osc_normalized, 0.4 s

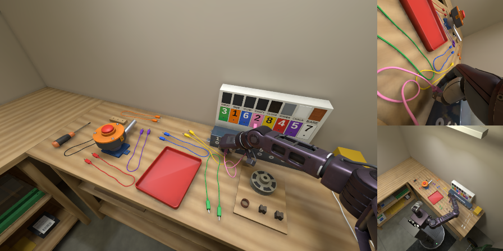R 607 -52 36, 35 -7 -93, 19 98 0, 3, tips 13 29 104, 13 50 105, 6 38 53, -9 36 47, -18 35 42. Base. Head 11 40. Camera 136 15 553, 75 15 -64, 20 -98 0

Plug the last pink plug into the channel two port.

[0.052, -0.011, 0.008, 0.000, 0.000, 0.000, 1.00, 0.000, 0.000, 0.000, 0.000, 0.000, 0.000, 0.000, 0.000, 0.000, 0.000, 0.000, 0.000, 0.000, 0.000, 0.000, 0.000, 0.000, 0.000, 0.000, 0.000]
